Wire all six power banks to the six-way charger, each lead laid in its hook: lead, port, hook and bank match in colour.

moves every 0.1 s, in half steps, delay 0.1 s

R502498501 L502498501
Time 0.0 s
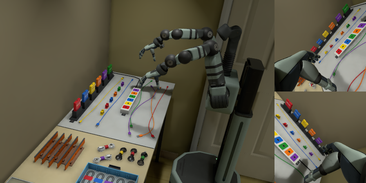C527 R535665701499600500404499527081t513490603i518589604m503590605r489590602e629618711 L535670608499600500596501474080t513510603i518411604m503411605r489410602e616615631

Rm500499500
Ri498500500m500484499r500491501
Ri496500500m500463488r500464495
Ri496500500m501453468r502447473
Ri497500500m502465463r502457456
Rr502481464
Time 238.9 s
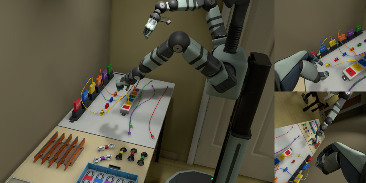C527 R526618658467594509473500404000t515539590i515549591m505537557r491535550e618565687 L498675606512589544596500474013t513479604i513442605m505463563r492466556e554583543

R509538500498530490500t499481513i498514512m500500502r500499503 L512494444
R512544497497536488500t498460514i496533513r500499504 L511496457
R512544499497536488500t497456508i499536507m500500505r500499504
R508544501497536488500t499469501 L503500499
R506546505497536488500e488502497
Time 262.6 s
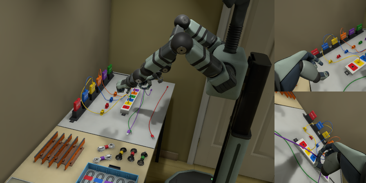C527 R530691643495599509403493522000t516534591i518544592m505538553r491536547e578590665 L499675596512589544596500474013t513479604i513442605m505463563r492466556e556582536

R503434499505462502500
R502434501505464502500
R504434502505464502500
R504434502508462501500
R503434499508462501500
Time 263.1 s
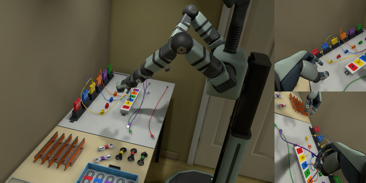C527 R530673643489599513401490487000t516534591i518544592m505538553r491536547e591578677 L499675596512589544596500474013t513479604i513442605m505463563r492466556e556582536

R500434500507464503500
R499434502505464502500
R499434502506464501500e539494540
R497434503508462501500
R494432504507462503500
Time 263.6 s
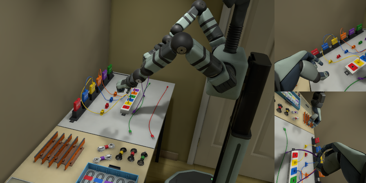C527 R530655643482597515412491453000t516534591i518544592m505538553r491536547e604572687 L499675596512589544596500474013t513479604i513442605m505463563r492466556e556582536

R492430503507464503500
R492430503507464503500
R492430503507464503500
R489432504508464501500
R489432504506464501500
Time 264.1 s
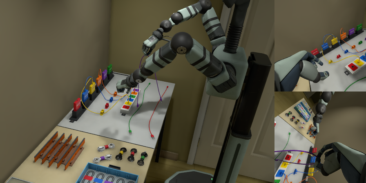C527 R527636644474596514434493425000t516534591i518544592m505538553r491536547e612570692 L499675597512589544597500474013t513479604i513442605m505463563r492466556e556582536

R489430504505464502500
R491430505507464503500
R492432503508464501500
R492436503506466501500
R495462502504478502500
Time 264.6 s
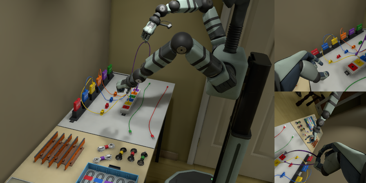C527 R523617645468594511464498407000t516534591i518544592m505538553r491536547e612568688 L499675597512589544597500474013t513479604i513442605m505463563r492466556e556582536

R500488500
hold
hold
hold
hold
